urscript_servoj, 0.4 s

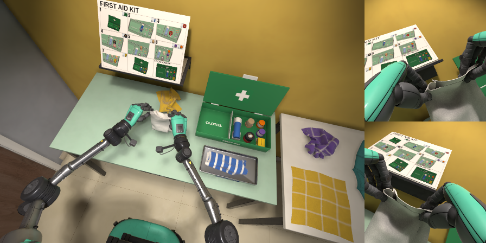R joints 61 28 -58 82 -11 -20 81, 715 -23 240, 67 45 -59, 63 8 77, 0, tips 14 42 125, 23 51 126, 5 52 126, -13 47 121, -28 49 109. L joints 57 34 -53 84 -1 -16 71, 715 78 244, 67 -45 -59, -63 8 -77, 0, tips 13 -39 125, 17 -53 126, 4 -51 126, -12 -47 122, -28 -49 109. Torso joints 270. Base. Camera 271 -148 1019, 48 7 -87, 23 -97 5
servoj([1.0572, 0.4907, -1.0195, 1.4247, -0.1842, -0.3530, 1.4084]) # right
rq_move(255) # right
set_thumb([0.014, 0.042, 0.125]) # right
set_index([0.023, 0.051, 0.126]) # right
set_middle([0.005, 0.052, 0.126]) # right
set_ring([-0.013, 0.047, 0.121]) # right
set_little([-0.028, 0.049, 0.109]) # right
servoj([0.9984, 0.5968, -0.9255, 1.4717, -0.0132, -0.2793, 1.2334]) # left
rq_move(255) # left
set_thumb([0.013, -0.039, 0.125]) # left
set_index([0.017, -0.053, 0.126]) # left
set_middle([0.004, -0.051, 0.126]) # left
set_ring([-0.012, -0.047, 0.122]) # left
set_little([-0.028, -0.049, 0.109]) # left
set_torso([0.270])
set_base([0.000, 0.000, 0.0000])

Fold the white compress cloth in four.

servoj([0.9353, 0.5026, -0.9778, 1.4886, -0.2634, -0.3720, 1.4322]) # right
set_thumb([0.018, 0.070, 0.112]) # right
set_index([0.019, 0.034, 0.119]) # right
set_middle([0.005, 0.043, 0.121]) # right
servoj([0.8689, 0.6077, -0.8727, 1.5370, -0.0839, -0.2869, 1.2476]) # left
set_thumb([0.018, -0.069, 0.112]) # left
set_index([0.020, -0.035, 0.118]) # left
set_middle([0.005, -0.043, 0.121]) # left
